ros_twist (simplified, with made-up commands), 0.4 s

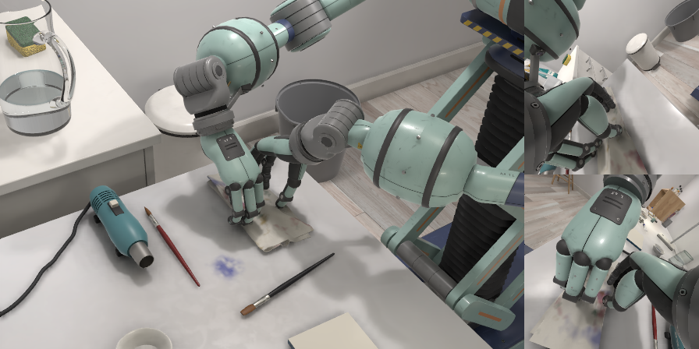R 630 -60 17, -1 -1 -100, -1 100 -1, 24, tips 15 28 124, 21 66 124, 4 69 125, -13 64 121. L 567 -63 19, 22 -1 -97, -1 100 -1, 36, tips 15 -21 124, 21 -72 125, 4 -72 125, -12 -73 122. Camera 1090 647 786, -44 -63 -64, -84 54 5

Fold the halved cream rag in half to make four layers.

right_twist: {linear: {x: -0.002, y: 0.000, z: -0.017}, angular: {x: 0.00, y: 0.00, z: 0.00}}
right_gripper: {position: 0.025}
right_thumb: {thumb_x: 0.000, thumb_y: -0.002, thumb_z: 0.002}
right_index: {index_x: 0.000, index_y: 0.000, index_z: 0.003}
right_middle: {middle_x: 0.000, middle_y: -0.002, middle_z: 0.000}
right_ring: {ring_x: 0.000, ring_y: -0.003, ring_z: 0.000}
left_twist: {linear: {x: 0.000, y: 0.000, z: -0.018}, angular: {x: 0.00, y: 0.00, z: 0.00}}
left_gripper: {position: 0.036}
left_thumb: {thumb_x: 0.000, thumb_y: 0.000, thumb_z: 0.000}
left_index: {index_x: 0.000, index_y: 0.000, index_z: 0.000}
left_middle: {middle_x: 0.000, middle_y: 0.000, middle_z: 0.000}
left_ring: {ring_x: 0.000, ring_y: 0.000, ring_z: 0.000}
